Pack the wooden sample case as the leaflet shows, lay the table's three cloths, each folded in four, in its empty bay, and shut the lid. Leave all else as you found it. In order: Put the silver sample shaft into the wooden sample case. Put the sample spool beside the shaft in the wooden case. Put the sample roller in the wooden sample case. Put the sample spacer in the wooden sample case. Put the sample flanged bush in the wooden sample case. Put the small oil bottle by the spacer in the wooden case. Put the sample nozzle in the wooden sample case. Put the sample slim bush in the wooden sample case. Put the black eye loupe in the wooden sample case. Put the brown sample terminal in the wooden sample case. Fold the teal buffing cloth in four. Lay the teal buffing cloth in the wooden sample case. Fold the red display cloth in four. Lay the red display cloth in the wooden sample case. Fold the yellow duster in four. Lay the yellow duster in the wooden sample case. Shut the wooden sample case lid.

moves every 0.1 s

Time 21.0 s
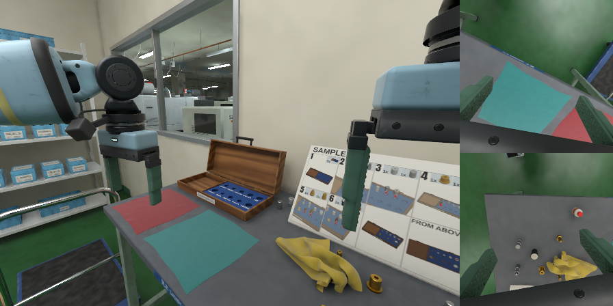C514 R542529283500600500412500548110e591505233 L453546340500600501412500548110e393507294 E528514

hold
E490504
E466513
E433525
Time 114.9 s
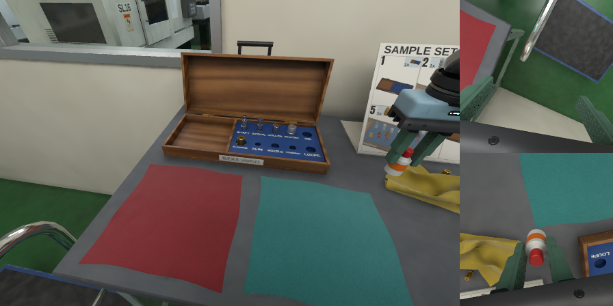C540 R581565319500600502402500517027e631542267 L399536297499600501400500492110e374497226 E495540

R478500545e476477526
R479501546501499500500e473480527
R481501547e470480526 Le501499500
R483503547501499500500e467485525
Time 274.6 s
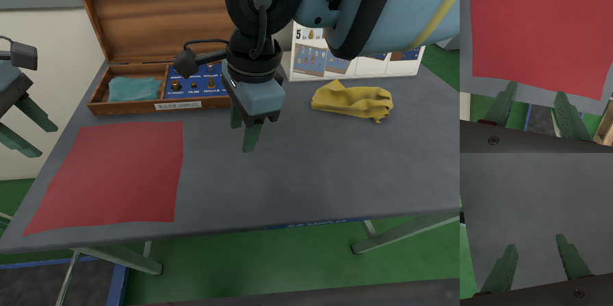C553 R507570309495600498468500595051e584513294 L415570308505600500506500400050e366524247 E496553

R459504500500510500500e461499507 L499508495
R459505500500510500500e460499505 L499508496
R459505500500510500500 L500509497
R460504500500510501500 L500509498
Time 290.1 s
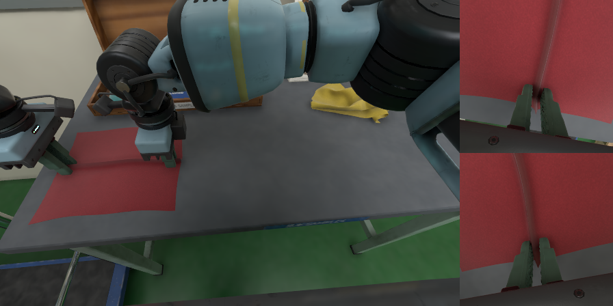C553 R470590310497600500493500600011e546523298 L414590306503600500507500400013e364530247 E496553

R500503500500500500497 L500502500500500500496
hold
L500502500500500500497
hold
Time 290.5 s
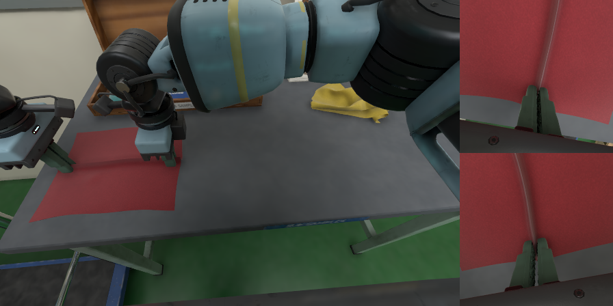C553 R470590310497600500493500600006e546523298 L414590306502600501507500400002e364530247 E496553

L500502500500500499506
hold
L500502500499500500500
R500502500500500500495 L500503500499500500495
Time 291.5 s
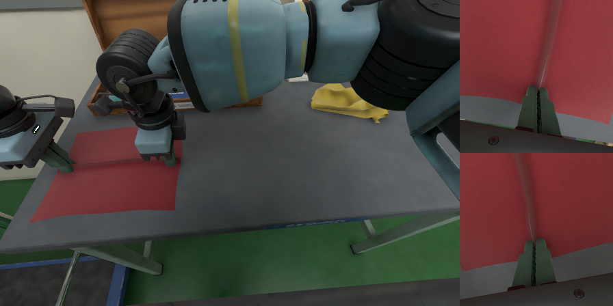C553 R470590310497600500493500600002e546523298 L414590307503600500507500400002e364530247 E496553

R500496503 L499496502
R499490504501500500500 L500490503501500500500
R500485505502500500500 L500485504502500500500
R500481506503500500500e498485496 L499481506503500500500
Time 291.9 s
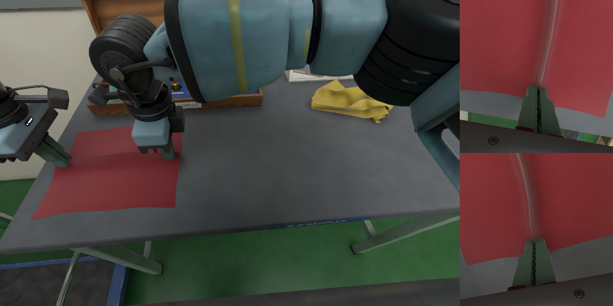C553 R469585312497600502493498600002e546521297 L414585308503600502507502400002e364529247 E496553

R500478508 L499478508
R500476509503500499500 L499476509502500501500
R500476510503500499500 L500475510503500501500e503489502
R500476511503501500500 L499476511503500501500e504488503
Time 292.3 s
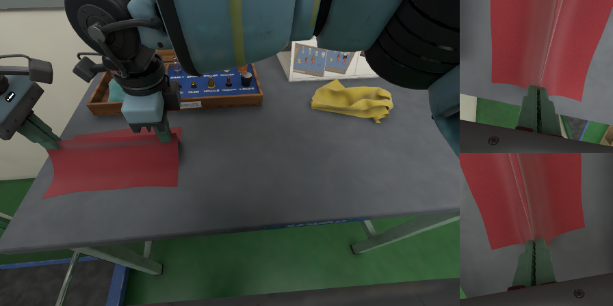C553 R469575316497600506493494600002e545515295 L414575312502600506507506400002e365526248 E496553

R499478513503500500500 L499478513503500500500e504491504
R499480517505500500500 L499480516505500500500e504492504
R499482519507500500500 L498482519507500501500
R499483521508500500500 L498483522508500501500
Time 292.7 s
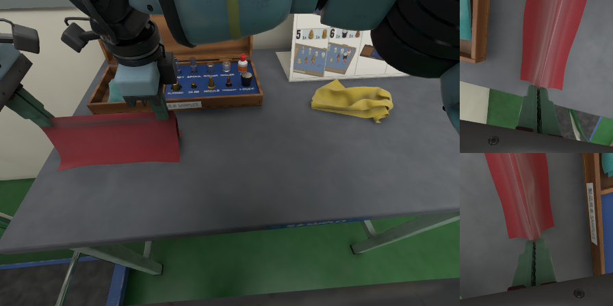C553 R469566323497599514493486599002e544511293 L413566319502599514507514401002e367522250 E496553

R499485523508500501500 L499485523508500501500
R499487525508500501500 L498487525508500501500
R499487525508500500500 L498487525508500501500
R498487525508500500500 L498487525508500500500
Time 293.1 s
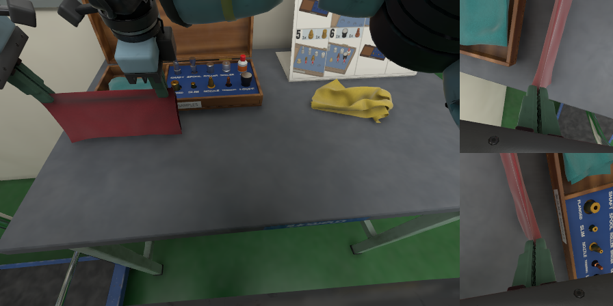C553 R468560334496597525493475597002e542509292 L413560329501597525507525403002e369520253 E496553

R498487525508500500500 L498487525508500500500
R499488524508500501500 L498488525508500501500
R499491522508500501500 L499491522508500501500e505495505
R499499515507500501500 L499499515507500501500
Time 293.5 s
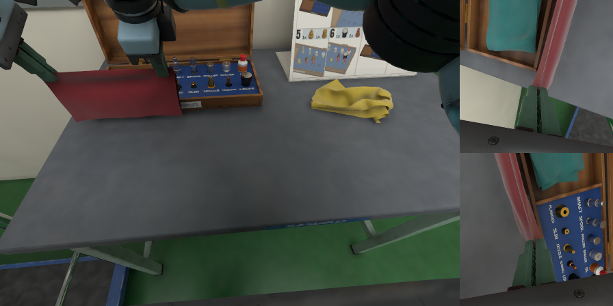C553 R468556343495593535493464593002e539509291 L412556339500593536507536407002e372519256 E496553

R499507507506500500500 L499507507506500500500
R500515500505500500500 L500516499505500500500
R500520494504500500500 L500520493504500500500
R501518486504500501500 L501518486504500500500
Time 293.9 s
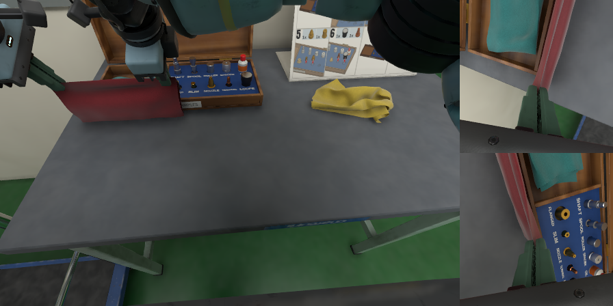C553 R468563342495591542493458590002e541509292 L412562338500591542506542409002e369522253 E496553

R501513481504500501500 L501514481505500500500
R502510478505500500500 L502511478505500500500
R501510477505500500500e505490497 L501510476504500500500
R501511477504500500500e503490496 L501511477504500501500
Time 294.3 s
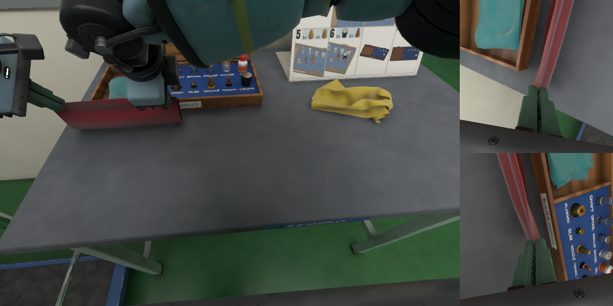C553 R468567334495588548494452588002e545506292 L413567330500588548507548412002e364526245 E496553

R501512477503500500500 L501513478504500501500
R502514478503500500500 L501514478503500500500
R501515479503500501500 L501514479503500500500
R501516480503500500500e499504502 L501516480503500500500
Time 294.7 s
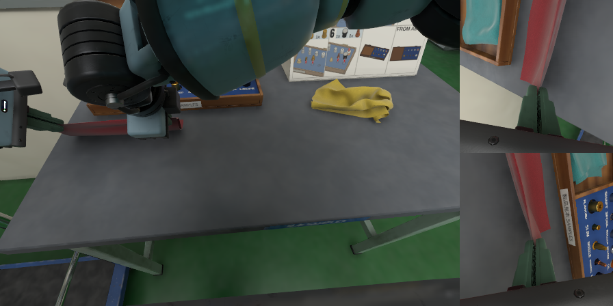C553 R469574324494585552494447585002e545504291 L413573320499585553506553415002e360530237 E496553

R501517480502500500500e499511505 L502518480
R501518482501500500500e498512505 L501518482501500500500
R501518484 L501519484
R500516487 L501517487
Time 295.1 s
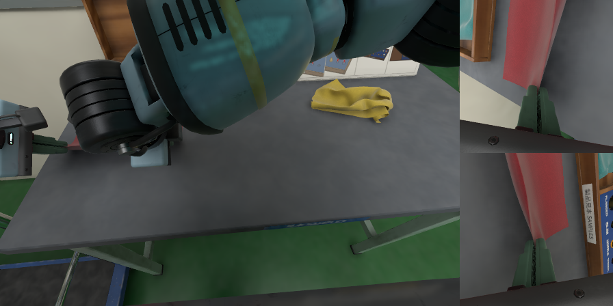C553 R469581316495584553494446584002e544508292 L414581312499584554506554416002e358534231 E496553

R500514489 L500514489
R500510493 L500510492
R501507495 L501506495
L500503498
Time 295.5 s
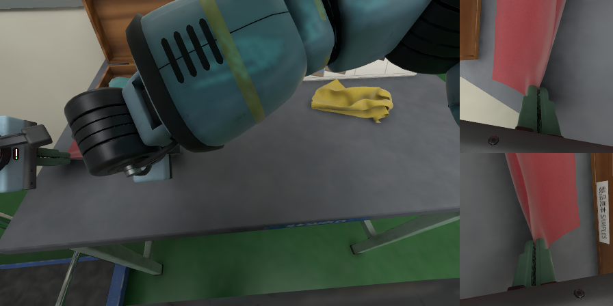C553 R470585313495584553494446584002e543510293 L414585309499584554506554416002e357536229 E496553

R500501499
hold
L500500500
hold
R500500500501500500520 L500500500500500500520
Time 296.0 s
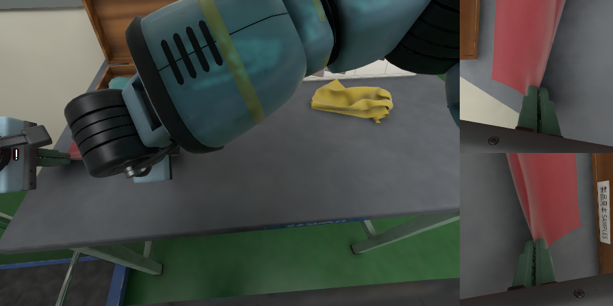C553 R470585313495584553494446584002e542510293 L414585309499584554506554416002e357536228 E496553

hold
hold
hold
hold
hold
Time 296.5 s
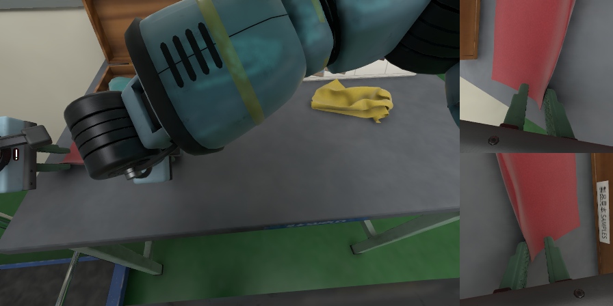C553 R470585313495584554494446584022e542510292 L414585309499584554506554416022e357536228 E496553

R505499500 L500496497
R512498501 L500491494
R520496502499500501500 L501484491
R525495503499499500500 L502480491500501500503
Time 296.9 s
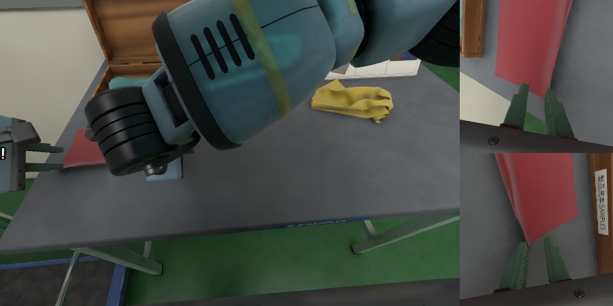C553 R476584314494584554494446584022e547509293 L414580306499584554506554416022e357536226 E496553

R529493504496496499500 L503482495497505502500
R531493505493493497504e537494502 L504486500494509503500
R531492506491491496500e539494500 L505489504491512504500e504486515
R530492506489489495500 L506492506490513505506
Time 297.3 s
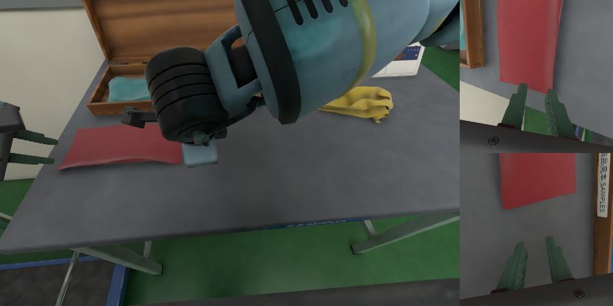C553 R489581315492590544482456588026e563506294 L416574307502589546491546411031e357533229 E496553

R530491506488488494500 L505492507491513505500
R530491507488487494504 L505493508491513505503
R529491506488487495500 L505493508490513505500
R530491506489488495500 L506492507490513505503
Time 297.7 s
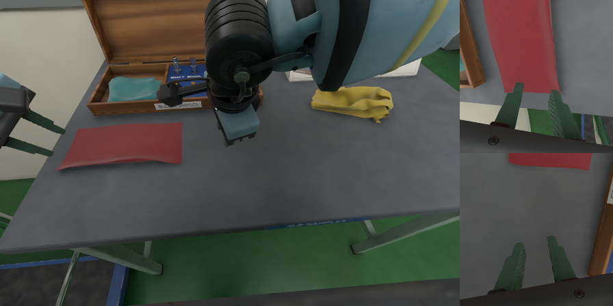C553 R500577317492596528465471589030e578508293 L418572309503594534473533410034e361527238 E496553

R530491506489488495500 L506492507491513504500
R531490506488488494504 L505493507491513505503
R532490506488488494500 L505494506490512505500
R532491507489487495500e517503496 L506495506491513505500
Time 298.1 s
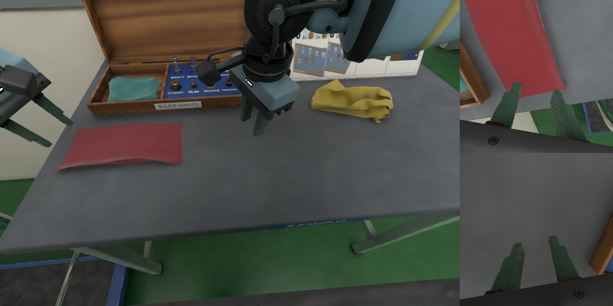C553 R514572320497600508446492583034e587511292 L420568312501598518452516414040e366523247 E496553

R533491508491486496500e517502495 L507496506493514504500
R535490509494485496500 L508496506496515502500
R536490510497484497500 L509497506497516501500
R537490510499483499503 L509498505498517501504
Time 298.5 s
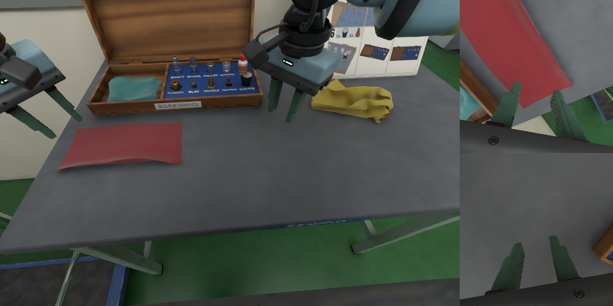C553 R529568324500600500428500569034e596512290 L424567315501599511433509426040e370521253 E496553

R538491511499483500500 L510499505498517501500
R539491512499483499500 L511499505498516501500
R539491513500483499500e521500488 L511499505498516501500
R539491513500482500500 L510499504498517501500
